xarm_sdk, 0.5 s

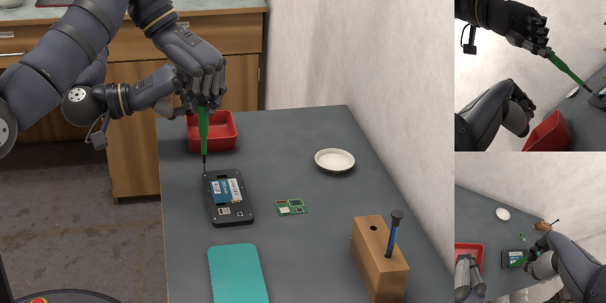R 411 -50 1024, 1 -8 -100, 94 -35 4, 3, tips 16 35 124, 16 59 125, 6 45 63, -10 43 56, -22 42 50. L 405 65 962, 84 25 -49, -51 3 -86, 0, tips 21 -44 80, 18 -48 125, 6 -43 74, -10 -40 67, -22 -39 60. Base. Camera 509 -868 1489, -6 83 -56, 100 7 -1
right.set_servo_cartesian([411.0, -49.7, 1024.3, 177.8, 4.1, 69.4])
right.set_gripper_position(22)
right.move_thumb(15.6, 34.6, 123.8)
right.move_index(15.7, 59.2, 124.9)
right.move_middle(6.4, 45.0, 62.9)
right.move_ring(-10.3, 43.0, 55.9)
right.move_little(-22.1, 42.1, 50.4)
left.set_servo_cartesian([405.2, 65.0, 962.1, -119.7, 8.5, -78.4])
left.set_gripper_position(0)
left.move_thumb(20.9, -44.3, 80.4)
left.move_index(17.6, -47.9, 124.6)
left.move_middle(6.0, -43.4, 74.3)
left.move_ring(-10.1, -39.8, 66.6)
left.move_little(-22.3, -38.7, 59.9)
base.move(0.0, 0.0, 0.0)

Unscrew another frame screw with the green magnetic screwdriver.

right.set_servo_cartesian([410.1, -49.9, 1023.2, 177.6, 4.6, 67.9])
right.set_gripper_position(0)
right.move_thumb(16.6, 51.9, 117.6)
right.move_index(18.7, 41.7, 118.1)
right.move_middle(6.3, 45.1, 63.0)
right.move_ring(-10.6, 42.4, 55.6)
right.move_little(-21.7, 42.2, 50.4)
left.set_servo_cartesian([404.7, 64.0, 962.3, -119.7, 8.6, -78.5])
left.move_thumb(21.0, -44.0, 79.8)
left.move_index(17.2, -47.6, 124.3)
left.move_middle(6.0, -43.2, 74.8)
left.move_ring(-10.1, -39.9, 66.5)
left.move_little(-22.1, -38.9, 60.0)
base.move(0.2, -0.1, 0.0)
